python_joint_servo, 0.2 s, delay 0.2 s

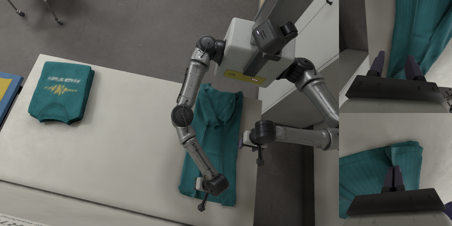R joints 85 10 -88 56 68 -97 -137, 678 -111 42, 10 -32 -94, 3 -95 32, 3. L joints 109 27 -95 112 -81 87 86, 457 56 183, 13 0 -99, 3 -100 0, 50. Torso joints 173. Base. Camera 733 -280 1138, -33 -5 -94, -25 97 3
right.servo_j([1.483, 0.175, -1.541, 0.978, 1.191, -1.698, -2.398])
right.gripper.move(0.003)
left.servo_j([1.897, 0.469, -1.653, 1.955, -1.408, 1.516, 1.506])
left.gripper.move(0.050)
torso.move(0.173)
base.move(0.000, 0.000, 0.000)

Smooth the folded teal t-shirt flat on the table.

right.servo_j([1.487, 0.115, -1.590, 0.918, 1.189, -1.695, -2.392])
right.gripper.move(0.000)
left.servo_j([1.896, 0.469, -1.653, 1.955, -1.408, 1.515, 1.507])
